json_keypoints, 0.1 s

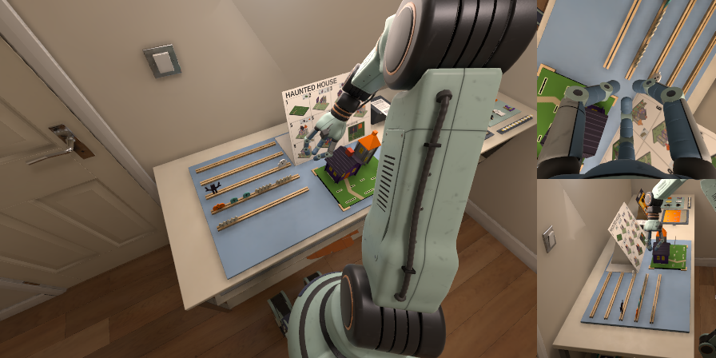R 398 -178 174, 0 41 -91, 100 0 0, 21, tips 0 -19 146, 16 9 147, -15 9 146. Base. Camera 37 178 709, 51 -26 -82, -45 -89 0
{"arm": {"points": [398.2, -227.8, 283.2, 378.2, -178.4, 173.8, 418.7, -178.4, 173.9], "thumb": [0.0, -19.0, 146.1], "index": [16.1, 9.1, 147.0], "middle": [-15.0, 8.8, 146.4]}, "base": [0.0, 0.0, 0.000]}

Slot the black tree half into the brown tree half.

{"arm": {"points": [415.9, -184.3, 265.8, 395.8, -126.5, 160.6, 436.6, -126.6, 160.7], "thumb": [0.0, -18.8, 146.0], "index": [15.1, 9.3, 146.1], "middle": [-14.5, 8.8, 145.9]}}
